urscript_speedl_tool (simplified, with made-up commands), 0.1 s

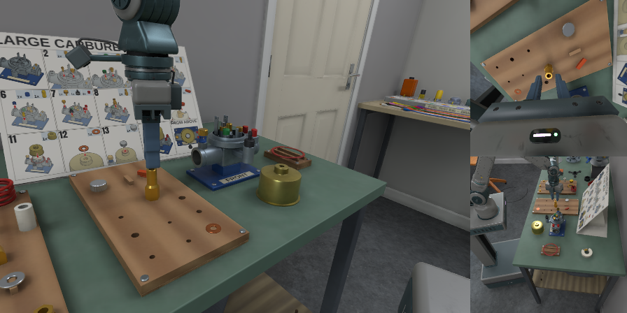R -121 166 410, 0 100 0, -35 0 94, 27. Camera 243, 3 36 93, 100 -7 0

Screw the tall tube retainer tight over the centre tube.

speedl(in_tool([0.005, 0.002, 0.031, 0.00, 0.00, 0.00]), a=5)
rq_move(192)
